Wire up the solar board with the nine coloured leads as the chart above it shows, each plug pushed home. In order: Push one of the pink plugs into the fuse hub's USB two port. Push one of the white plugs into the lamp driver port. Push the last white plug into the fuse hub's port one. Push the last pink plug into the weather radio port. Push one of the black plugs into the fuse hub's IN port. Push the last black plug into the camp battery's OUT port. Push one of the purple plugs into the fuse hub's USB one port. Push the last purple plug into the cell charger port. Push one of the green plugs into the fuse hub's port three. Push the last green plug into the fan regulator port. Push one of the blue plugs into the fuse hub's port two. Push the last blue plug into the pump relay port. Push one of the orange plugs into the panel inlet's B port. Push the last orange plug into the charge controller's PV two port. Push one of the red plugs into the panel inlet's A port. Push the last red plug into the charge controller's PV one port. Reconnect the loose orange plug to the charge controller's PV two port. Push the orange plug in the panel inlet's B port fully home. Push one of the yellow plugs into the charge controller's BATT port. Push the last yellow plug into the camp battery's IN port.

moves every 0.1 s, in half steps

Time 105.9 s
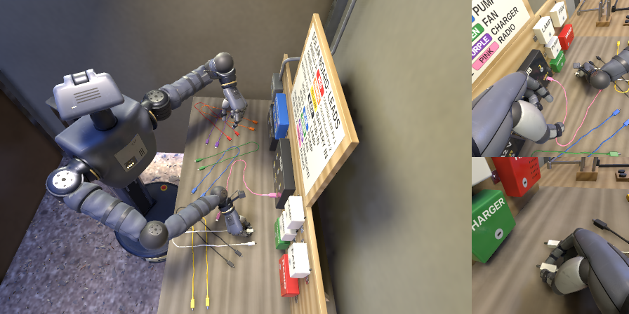C555 R530774343566575500499501400000t516537623i516559624m506545563r490542556l479541551e443714317 L503686422481596481430500571024t515480625i516426626m506456574r490459566l479461560e483691510

Le524524478
Re501502502 Le531538468
Le543552453
L502504499501500502500e542554451
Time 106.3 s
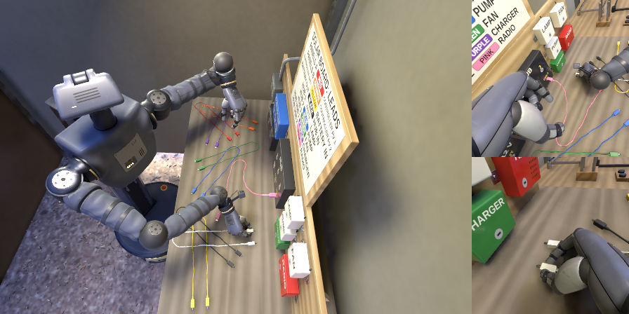C555 R530774342566575500499501400000t516537623i516559624m506545563r490542556l479541551e443714318 L503686422482596481430500571024t515480625i516426626m506456574r490459566l479461560e488696505

R496496498 L502510499499502503500e522540471
R489472498 L503530501492510510500e494546502
R481444500t502524489i505476489r500501499l500501500 L504552502486518519500e477560515
R472430501500498500500t501518493i503482493m500501499l500501499 L502566503484522523500e478580503
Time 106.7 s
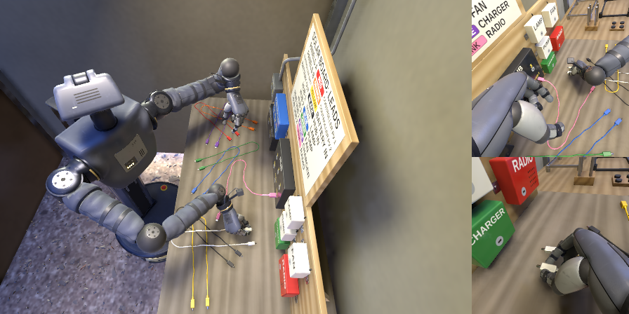C555 R527766343566575500500501400000t516537623i516559624m506545563r490543556l478542551e442710314 L504694422471593477436499577024t515480625i516426626m506456574r490459566l479461560e488707503

R468428499t501520492i504480492 L502570503482524524500e477592494
R461428495500494500500t502524490i505476489 L504570502484522523500e472578497
R447420492501486497500t502525489i504474488 L503562501485520521500e473560499
R430416488501476494500t504526488i504472487 L501546502490514518500e485544491
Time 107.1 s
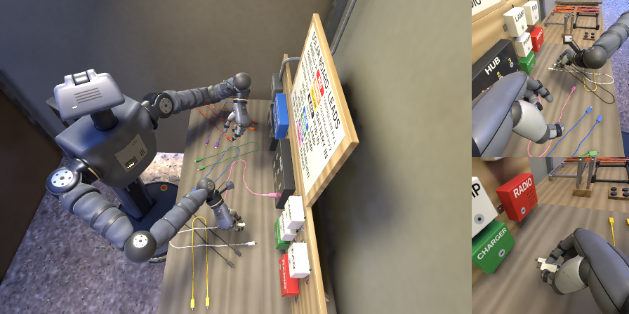C555 R517750342567574505507501400001t515537623i516560624m506546562r490543556l478542550e438701305 L504707423452583471449500586024t515480625i516426626m506456574r490459566l479461560e483724502

R418420484502466492500 L500522500e495522492
R412426479503458491500 L499506498501502502500e499504498
R408432476503454491500
R406434477505452490500
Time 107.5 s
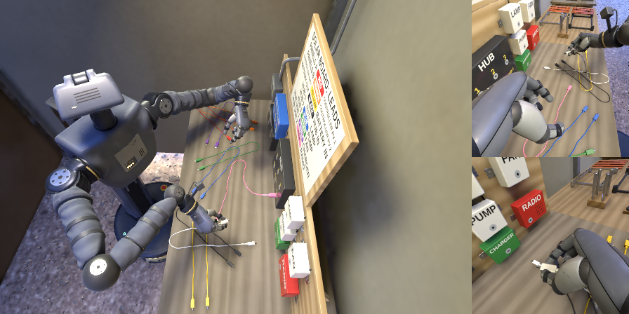C555 R498734338567569527537501407001t515537623i516559624m506546562r490543556l478542550e418691285 L504709423450582472451499587024t515480625i516426626m506456574r490459566l479461560e482727501

R406436480505450490500
R408436479506450491500
R408434479506450491500
R410434480509450492500
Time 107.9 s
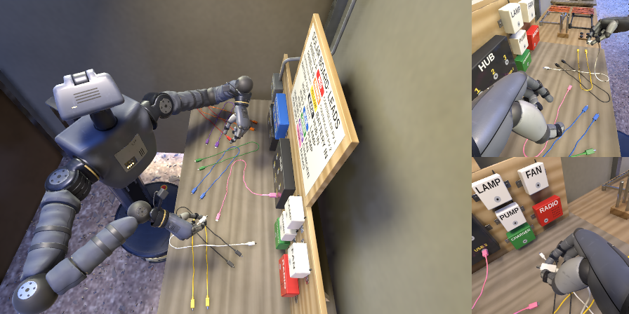C555 R478720335557563553567502426001t515537623i516559624m506546562r490543556l478542550e384686271 L504709423450582472450499587024t515480625i516426626m506456574r490459566l479461560e482727501

R414438482509452492500
R421440482509456492500
R434442483508462495500
R444442484508466495500
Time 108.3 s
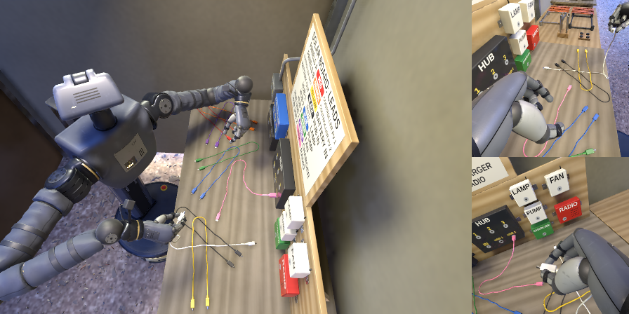C555 R462708332541558571586502449001t515537623i516559624m506546562r490543556l478542550e352686272 L504709423450582472451499587024t515480625i516426626m506456574r490459566l479461560e482727501

R448440486508468495500
R448430486509470496500
R448420486509470496500
R451412487509472496500
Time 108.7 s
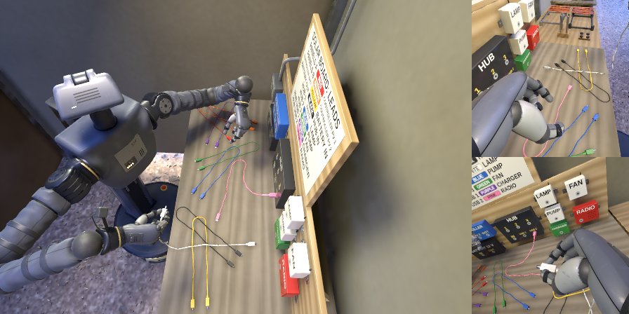C555 R450692329526552581595502468001t515537623i516559624m506546562r490543556l478542550e340688275 L504709423450582472451499587024t515480625i516426626m506456574r490459566l479461560e482726501

R459408488509476496500
R467404490511480498500
R476404492509486499500
R482406495508490497500
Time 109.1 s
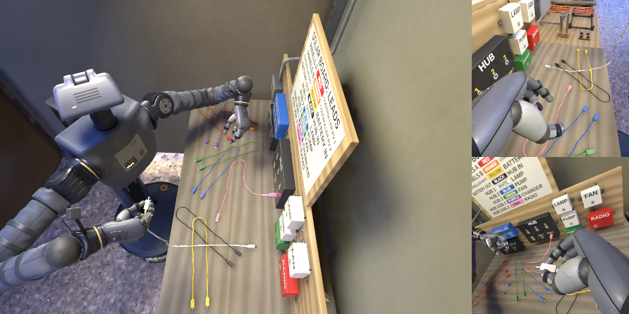C555 R443672328517546587598502480001t515537623i516559624m506546562r490543556l478542550e340687276 L504709423450582472450499587024t515480625i516426626m506456574r490459566l479461560e482726501

R487408494508494497500e519472497
R492408495507498500500
R495406496507500500500t504523491i505477490
R496408498506500498500t503515495i503484494
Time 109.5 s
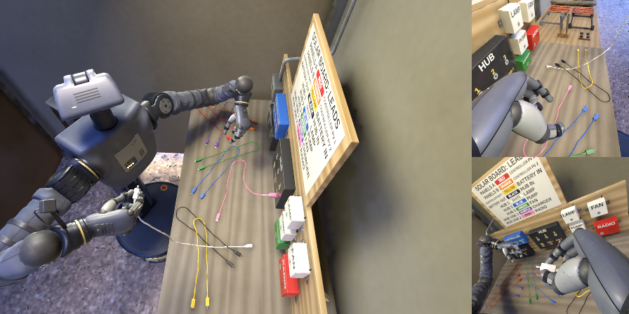C555 R441652327516541590598502482001t516537623i516559625m506546562r490543556l478542550e345680275 L504709423450582472450499587024t515480625i516426626m506456574r490459566l479461560e482726501

R495410496506500498500t503516495
R495410496506500498500t502511496i502489496e527460501
R496408498506500498500t502512496i502488496e528456503
R496408498506500498500t501511496i501489496e529456505
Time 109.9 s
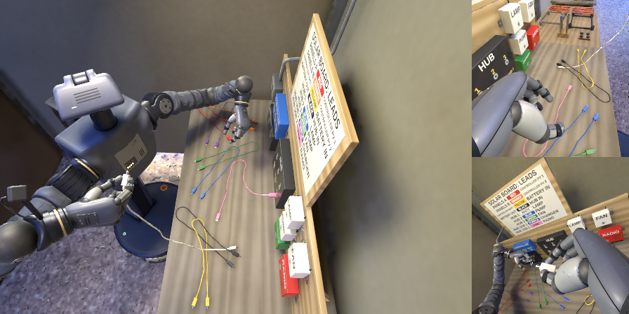C555 R440632326516538591598502482002t516536623i516560625m506546562r490543556l478542550e351672275 L504709423450582472450499587024t515480625i516426626m506456574r490459566l479461560e482726501

R496410498506500498500e530456506
R495410496506500498500i502488496e530456509
R495410496506500498500e532452513
R496408498507500500500e534450516
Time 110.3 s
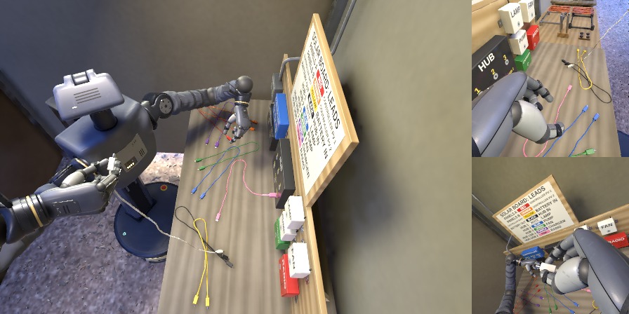C555 R439613325517533593598502482002t516536623i516560625m506546562r490543556l478542550e357662277 L504709423450582472450499587024t515480625i516426626m506456574r490459566l479461560e482727501

R496408498506500498500e534448519
R496410498506500498500e533448521
R496410498506500498500e535444528
R496410498506500498500
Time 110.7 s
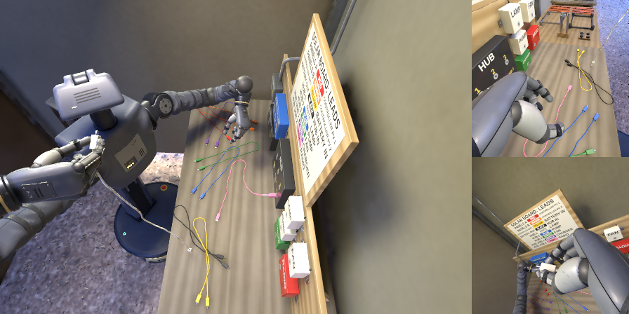C555 R439593324517529594598502482002t516536623i516560625m506546562r490543556l478542550e365651282 L504709423450582472450499587024t515480625i516426626m506456574r490459566l479461560e482726501

R496414498506500498500
R497428499506500498500t502515495i502484494
R497446499t503518493i503481492l500499501
R497472499t503519493i504480492
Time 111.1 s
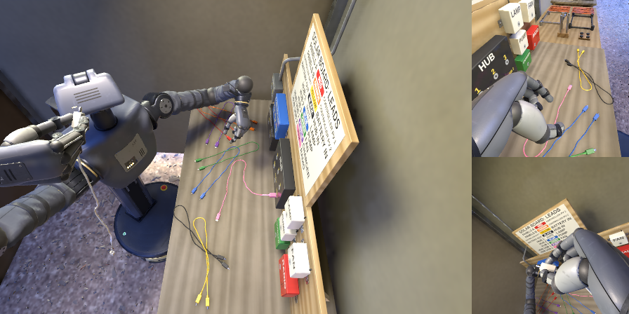C555 R438580324517526595598502482001t516537623i516560625m506546562r490543556l478542550e372641289 L504709423450582472450499587024t515480625i516426626m506456574r490459566l479461560e482726501

Rt501511497i502488496
hold
Rt501511496
hold
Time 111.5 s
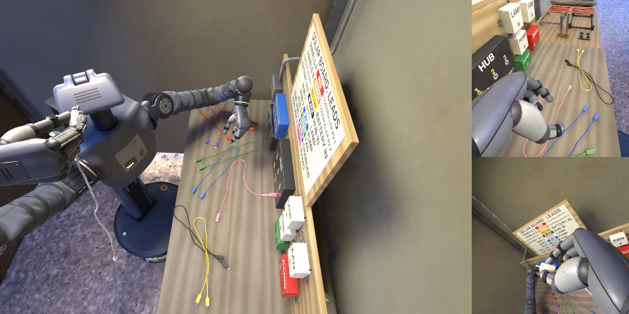C555 R438579324517526595598501482002t516536624i516560625m506546562r490543556l478541551e372640289 L504709423450582472450499587024t515480625i516426626m506456574r490459566l479461560e482726501

hold
hold
hold
hold
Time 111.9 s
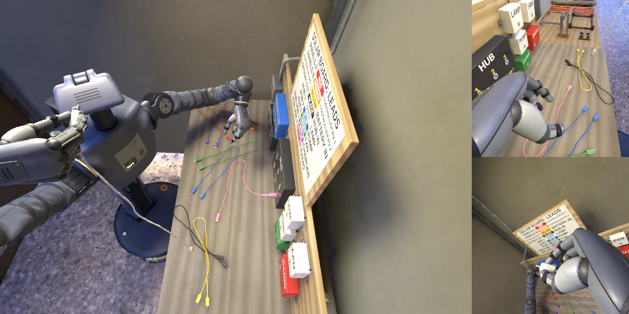C555 R438579324517526595598501482002t516536623i516560625m506546562r490543556l478541551e372640289 L504709423450582472450499587024t515480625i516426626m506456574r490459566l479461560e482726501

hold
hold
hold
hold
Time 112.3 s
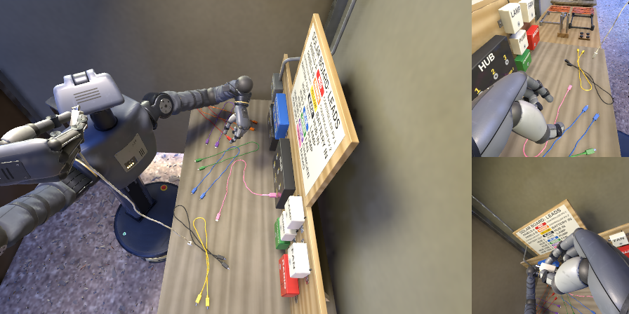C555 R438579324517526595598501482002t516536623i516560625m506546562r490543556l478541551e372640289 L504709423450582472450499587024t515480625i516426626m506456574r490459566l479461560e482727501

hold
hold
hold
hold
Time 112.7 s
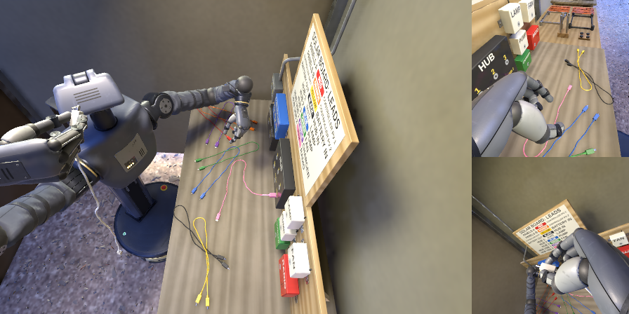C555 R438579324517526595598501482002t516536623i516560625m506546562r490543556l478541551e372640289 L504709423450582472450499587024t515480625i516426626m506456574r490459566l479461560e482727501

hold
hold
hold
hold
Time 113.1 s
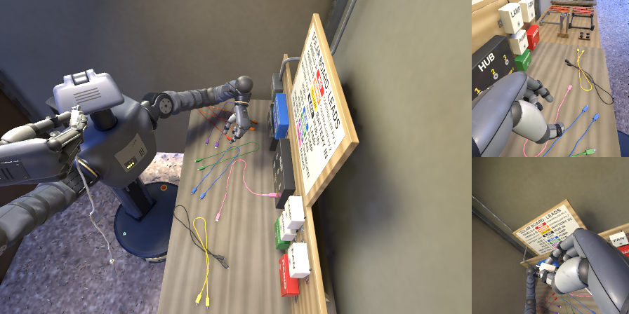C555 R438579324517526595598501482002t516536623i516560625m506546562r490543556l478541551e372640289 L504709423450582472450499587024t515480625i516426626m506456574r490459566l479461560e482727501

hold
hold
hold
hold
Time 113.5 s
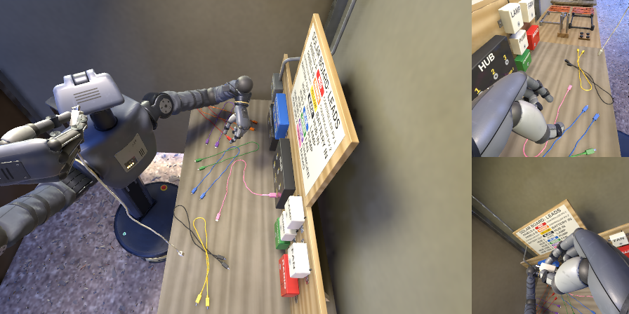C555 R438579324517526595598501482002t516536623i516560625m506546562r490543556l478541551e372640289 L504709423450582472450499587024t515480625i516426626m506456574r490459566l479461560e482727501

hold
hold
hold
hold
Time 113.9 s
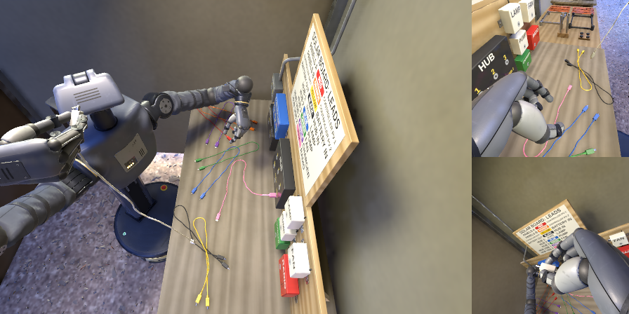C555 R438579324517526595598501482002t516536623i516560625m506546562r490543556l478541551e372640289 L504709423450582472450499587024t515480625i516426626m506456574r490459566l479461560e482727501

hold
hold
hold
hold
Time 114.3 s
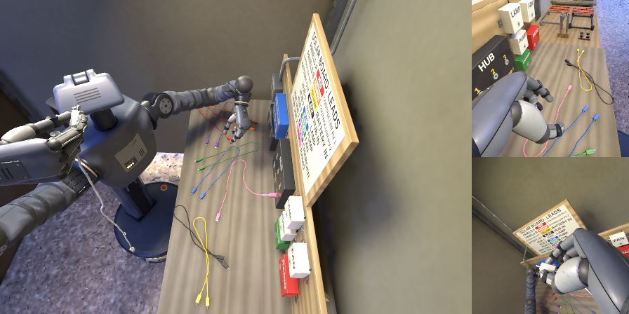C555 R438579324517526595598501482002t516536623i516560625m506546562r490543556l478541551e372640289 L504709423450582472450499587024t515480625i516426626m506456574r490459566l479461560e482727501

hold
hold
hold
hold
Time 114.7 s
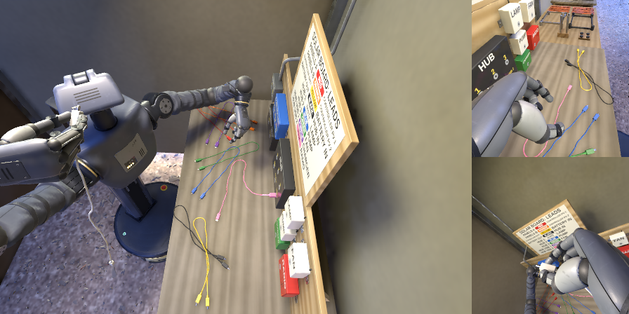C555 R438579324517526595598501482002t516536623i516560625m506546562r490543556l478541551e372640289 L504709423450582472450499587024t515480625i516426626m506456574r490459566l479461560e482727501

hold
hold
hold
hold
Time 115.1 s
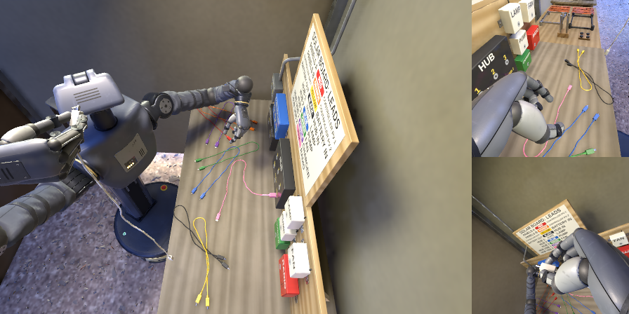C555 R438579324517526595598501482002t516536623i516560625m506546562r490543556l478541551e372640289 L504709423450582472450499587024t515480625i516426626m506456574r490459566l479461560e482727501

hold
hold
hold
hold
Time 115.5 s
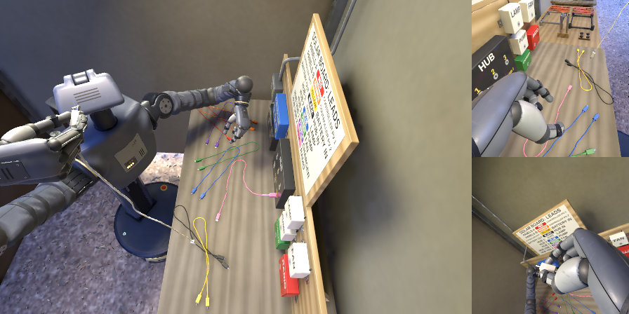C555 R438579324517526595598501482002t516536623i516560625m506546562r490543556l478541551e372640289 L504709423450582472450499587024t515480625i516426626m506456574r490459566l479461560e482727501

hold
Rt500512496
hold
hold
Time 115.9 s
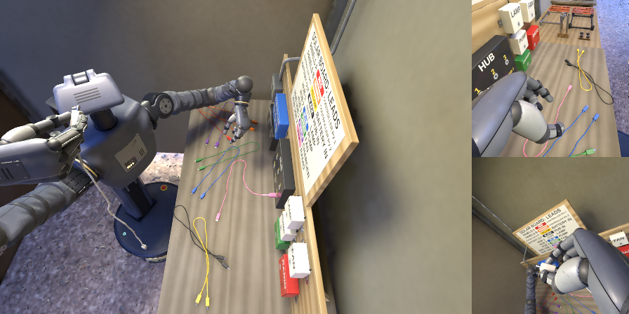C555 R438579324517526595598501482002t516536623i516560625m506546562r490543556l478541551e372640289 L504709423450582472450499587024t515480625i516426626m506456574r490459566l479461560e482727501

hold
hold
hold
hold
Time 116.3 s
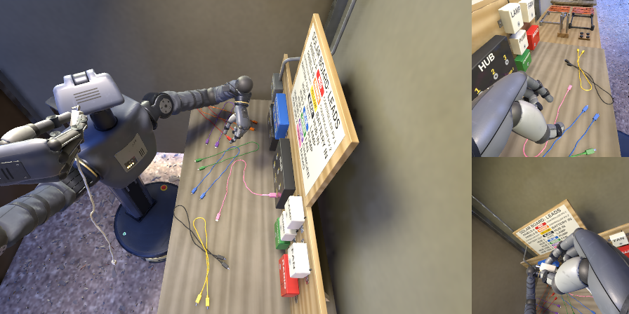C555 R438579324517526595598501482002t516536623i516560625m506546562r490543556l478541551e372640289 L504709423450582472450499587024t515480625i516426626m506456574r490459566l479461560e482727501

hold
hold
hold
hold
